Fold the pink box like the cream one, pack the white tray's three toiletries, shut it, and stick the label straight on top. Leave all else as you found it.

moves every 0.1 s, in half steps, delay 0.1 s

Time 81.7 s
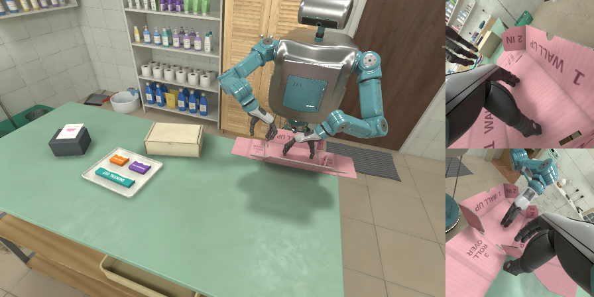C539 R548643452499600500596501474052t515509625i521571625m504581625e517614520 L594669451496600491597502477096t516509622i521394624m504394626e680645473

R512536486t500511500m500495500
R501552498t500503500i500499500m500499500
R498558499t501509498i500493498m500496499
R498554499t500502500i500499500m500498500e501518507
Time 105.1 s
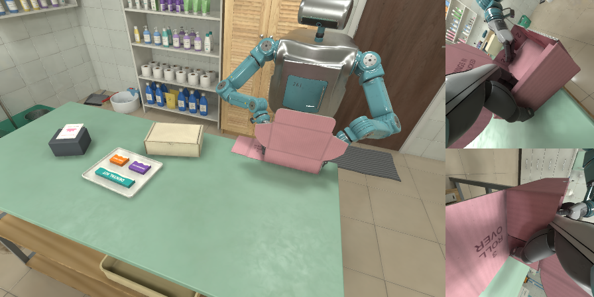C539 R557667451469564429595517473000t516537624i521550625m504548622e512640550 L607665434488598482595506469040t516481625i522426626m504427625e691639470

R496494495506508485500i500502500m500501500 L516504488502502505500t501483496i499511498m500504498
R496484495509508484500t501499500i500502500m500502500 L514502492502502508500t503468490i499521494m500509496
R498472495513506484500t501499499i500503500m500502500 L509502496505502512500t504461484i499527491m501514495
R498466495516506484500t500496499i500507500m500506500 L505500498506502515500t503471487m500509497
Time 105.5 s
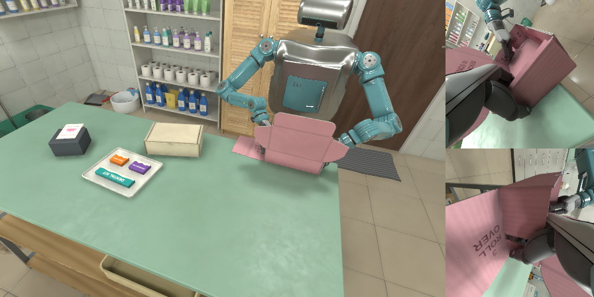C539 R557666451471570434594509469001t515534625i520551625m504550622e512640549 L610666432484597483594510468020t516468622i521434624m504432624e693640471

R497460494520504481500t499490499i500514500m500514502 L505500498508500518500t503479491i499521492m500510498
R496456495524500477500t499486500i500518500m500518503 L505500498508500523500i499522491m500510497
R495448493530498475500t500488500i500516500m500517502 L505500498508500527500t503479490i500523491m500512497
R495448493529498477500t500494500m500511501 L505500498510498528500t504476488i502523490m501512496
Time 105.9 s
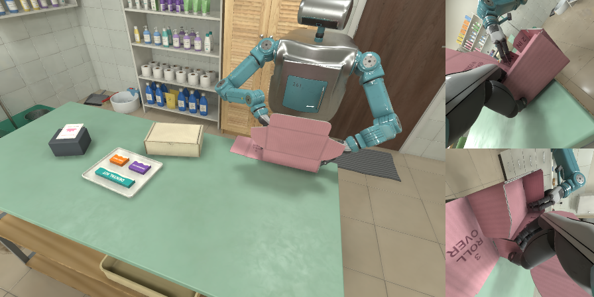C539 R557658450481582446594501467024t515525624i520564625m504563624e511635543 L611665432471595489592524468003t515458620i518440623m504438623e696642474

R498466495518498485500i501504500 L503500499508498518500t505475488i504523490m501511496
Rt500500501 Lt505474487i504524489
hold
hold
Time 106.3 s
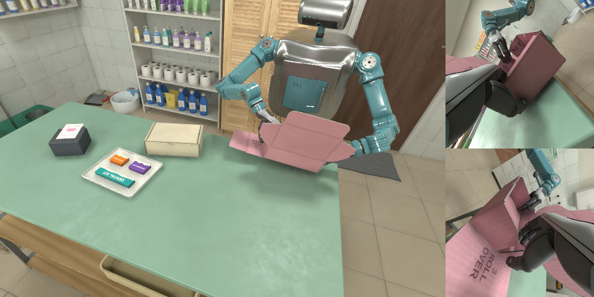C539 R557651450491590458595494468040t515519624i521574625m504574625e511630537 L611665432459591493588538470003t516458621i519441624m504441623e697645477

Lt503474487m500511495
hold
hold
R502502501 L502500501
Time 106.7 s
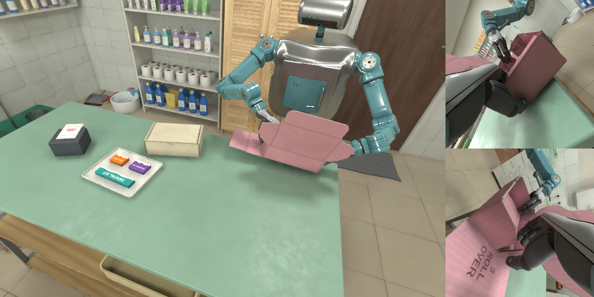C539 R557651450491590458595494468039t515520625i521574625m504574625e511630537 L611665432459591493588537470003t515459621i519441624m504441624e697645477

Lm501512494
hold
hold
R482490536510506483500 L499500502493500492500t502481491i501518492m500510494
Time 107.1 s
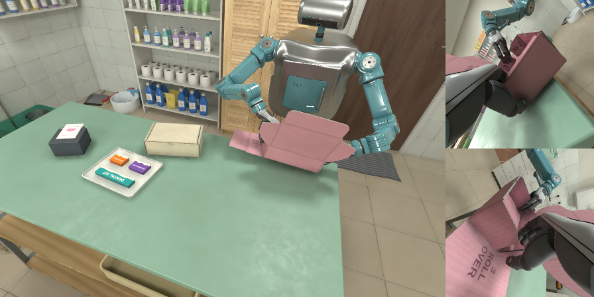C539 R557651450491590458595495468039t515520625i521574625m504574625e511630537 L611665432459591493588537470003t515459621i519441624m505441624e697645477

R466480570520510468500 L498502503486498481500t501487495i502514495m500508496
R457476586524512461500 L495500504481496480500t500490497i502512496
R460476585523514458500 L498502503479496484500t500493498i501510497m500506497
R460478585523514458500 L501504503476496489500t499494498
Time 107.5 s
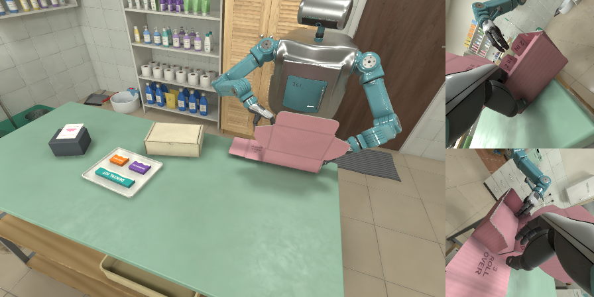C539 R551648462506595469590481461039t515520625i521574625m504574625e506630547 L611665432469594484592525469004t516460622i521441624m505441624e698643475

R461480579521512462500 L500504504473496494500t499494498i499507497m500505497
R475488550515508476500 L499506506464496498500t499495498
R492496518 L501506507454494504500t499493499i500507498m500506498
L502506505454496509500t500492498m500505498
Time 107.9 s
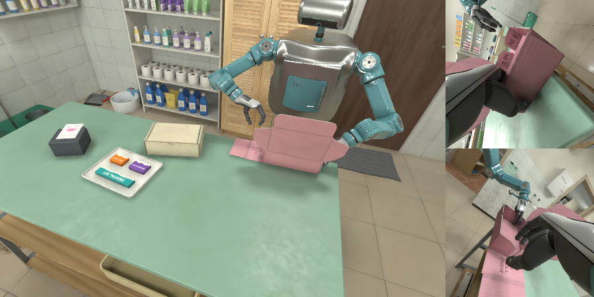C539 R545644478528594481579466449039t515520625i521574625m504574625e500629563 L611666432475590463594513468005t515462622i521442624m504442623e701644478

L502506505460496510500i500505499m500504499
L500508504476498507500t500490497i500505498m500504498
L501512503
L501522498
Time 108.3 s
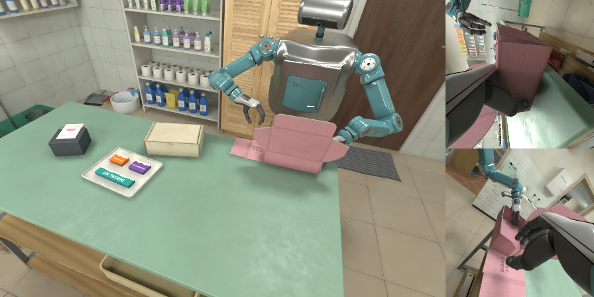C539 R545643479529594481579466449039t515520625i521574625m504574625e500629563 L611666433472574439594509468005t515463623i521443624m504442623e707647485

L501530498t500491497
Lt502489496i499506498m501503500
L503528499
hold
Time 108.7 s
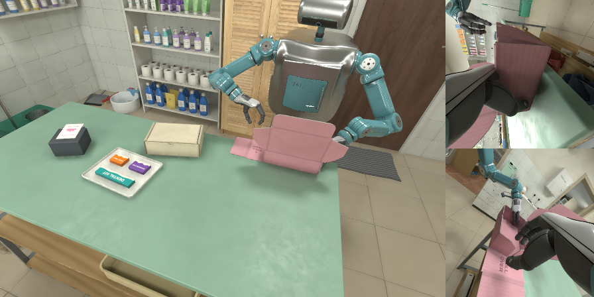C539 R545643479529594481579466449039t515520625i521574625m504574625e500629563 L611667433472575440594510468005t515463623i522443624m504442623e706647485

hold
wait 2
R500500496
hold
hold
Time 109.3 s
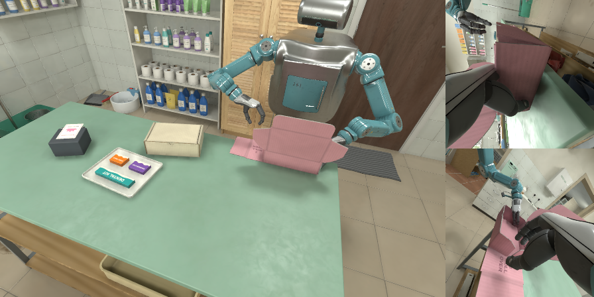C539 R545644478529594481579466449039t515520625i521574625m504574625e500629563 L611667432472576441594510468005t515462623i521443624m505442624e706647485

R499500497
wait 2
Lt501495498i500503499m500502499
Lt500501500i500501500m500501500
Li500499500m500499500
L504528500
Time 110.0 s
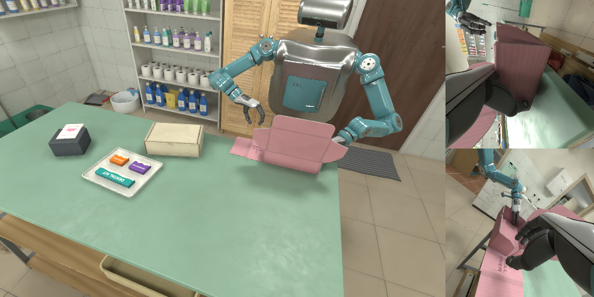C539 R545643478529594481579466449039t515520625i521574625m504574625e500629563 L611667433472576441594510468006t515463623i521443624m505442624e706647485

L504530500
L504534500
L504536500
L504536500
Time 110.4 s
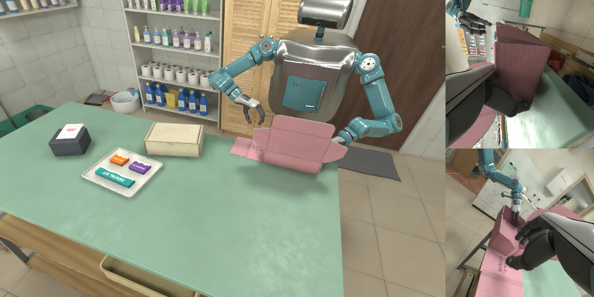C539 R545643478529594481579466449039t515520625i521574625m504574625e500629563 L611667433472576441594510468008t515464623i521441624m505440625e706647485

hold
Lt501498500i500501500
hold
L502526497494502499500t501502501i500497501m500504501
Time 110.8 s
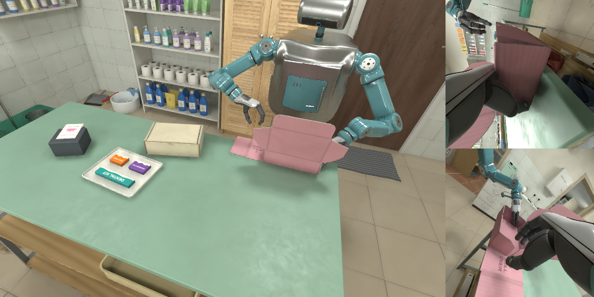C539 R545643478529594481579466449039t515520625i521574625m504574625e500629563 L611667433472576442594510468009t515465624i521441624m505440625e706647485

L498510495499502497500
L498500492502500497500t501500500i500499500m500499500
L496492491501500498500t501491497i500505498m500501498
L496490495t502482494i499511496m500504497
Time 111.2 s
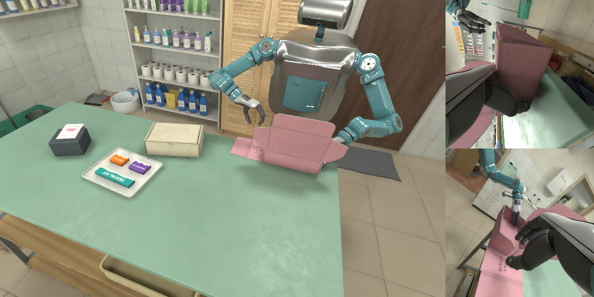C539 R545644478529594482579466449039t515520625i521574625m504574625e500629563 L611667433474578444594509468010t515466624i521439625m505442626e705647483

Lt502478491i499513495m500507496
Lt502481493
Lm500507497
hold
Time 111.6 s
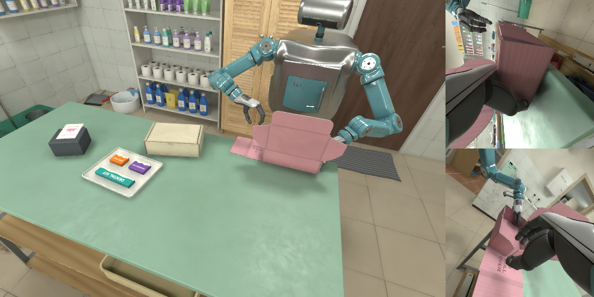C539 R545643478529594482579466449039t515520625i521574625m504574625e500629563 L610666432474579444594508468004t515462623i521443624m504441624e704646482

hold
L501508503494500503500
L501514503488498505500
L502516501491498504500
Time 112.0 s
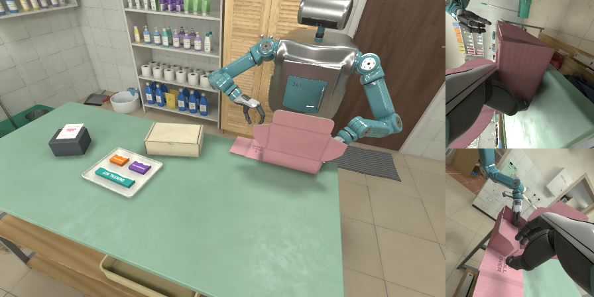C539 R545643478529594482579466449039t515520625i521574625m504574625e500629563 L610667432473576441594509468004t515461623i521443624m504441625e705647483

L500520500
L500524500
L502528501
L502530501
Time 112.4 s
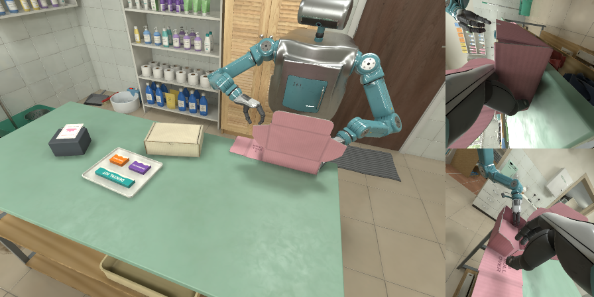C539 R545643478529594481579466449039t515520625i521574625m504574625e500629563 L610667432473575440595510469004t515462623i521443624m504441625e705648485

L502532501494502499500
L502532501
hold
hold
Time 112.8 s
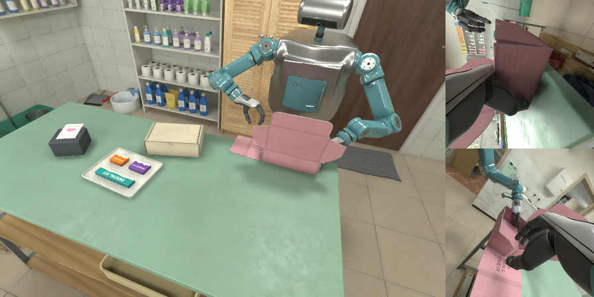C539 R545643478529594481579466449039t515520625i521574625m504574625e500629563 L609667432473576441595510469004t515461623i521443624m504441625e705648484

Lt502484494i500509497m500505498
Lt501493498i500504499m500502499
Lt500501500i500499500m500499500
L499530497493504501500t500501500
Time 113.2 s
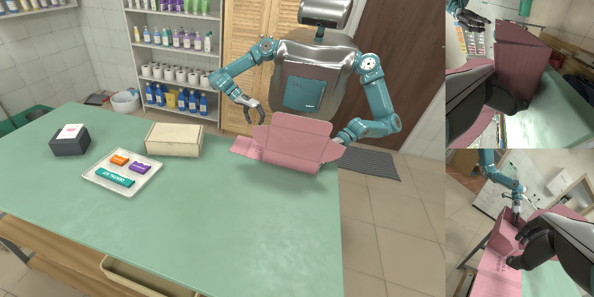C539 R545643478529594481579466449039t515520625i521574625m504574625e500629563 L609668432473576441595510469005t515462623i521443624m504441625e705648484

L494530494493508501500
L495528493490508501500
hold
Li500502500
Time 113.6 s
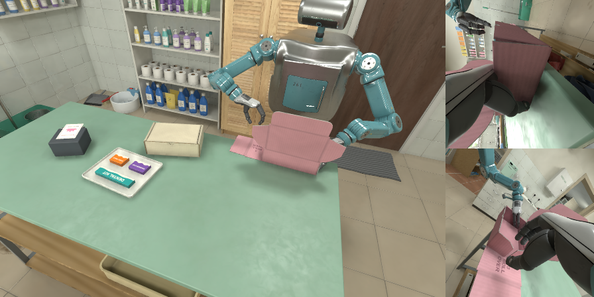C539 R545643478528594481579466449039t515520625i521574625m504574625e500629563 L609668432470576442593510465009t515466624i521442624m504440625e704647483

Lt500496499
R499502497 Lt500497499i500501500m500499500
R494506506497502496500 L498524495t500505499i500492500m500493500
R488514518495502493500 L498516495t500509499i500489501m500491500
R484516525495504493500e493496549 L498506495t500511499i500490501
R483516527495504493500 L500494496494502499500t500507500i500494501
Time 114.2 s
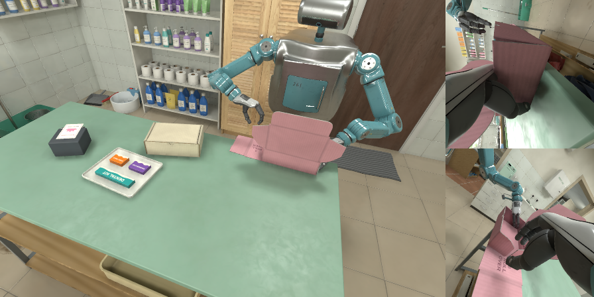C539 R544645480531593479578463449039t515520625i521574625m504574625e500630567 L608668431470576442593510465019t515470623i521437624m504434625e704647483

R483516527495504493500 L500474500501502498500t500503501
R484518528493504492500 L500452504512502495500t500500501
R484518530493504492500 L504438509525502491500
R484518530495504493500 L507432513536504485500
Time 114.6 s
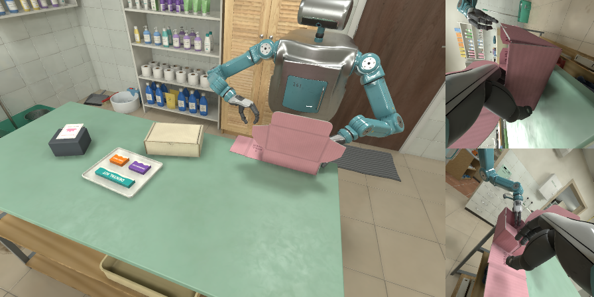C539 R540648486535590474574456448039t515520625i521574625m504574625e499629578 L608662432471578445593509464030t515476624i521431625m504431625e704645480

R484518528495504493500 L507438516539504483500
R484518528495504493500 L505448516541504484500
R484518530495504493500 L488466521537502484500
R484518528495504493500 L466482529530500482500
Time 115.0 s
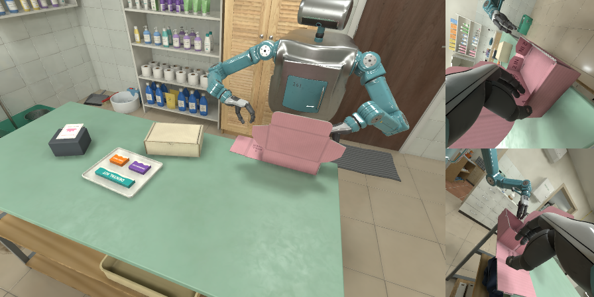C539 R537651492540587469569450448039t515520625i521574625m504574625e501629587 L610649436479593470593509464030t515476624i521431625m504431625e698636469

R484518528493504492500 L437494538526498478500
R484516528494504490500 L417496546523496476500
R489512519 L435498535513496484500
hold
